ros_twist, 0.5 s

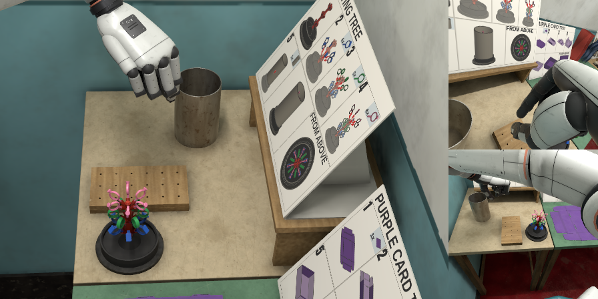R 723 75 214, 20 -7 -98, 15 -98 10, 0, tips 21 51 176, 22 82 178, 9 61 106, -14 57 94, -30 55 85. Base. Camera 134 -906 1157, 44 57 -69, 83 -56 6

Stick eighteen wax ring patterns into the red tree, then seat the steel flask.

twist: {linear: {x: 0.129, y: 0.062, z: -0.002}, angular: {x: 0.03, y: 0.15, z: 0.71}}
gripper: {position: 0.000}
thumb: {thumb_x: 0.000, thumb_y: 0.000, thumb_z: 0.000}
index: {index_x: 0.000, index_y: 0.000, index_z: 0.000}
middle: {middle_x: 0.000, middle_y: 0.000, middle_z: 0.000}
ring: {ring_x: 0.000, ring_y: 0.000, ring_z: 0.000}
little: {little_x: 0.000, little_y: 0.000, little_z: 0.000}
cmd_vel: {linear: {x: 0.000, y: 0.000}, angular: {z: 0.000}}
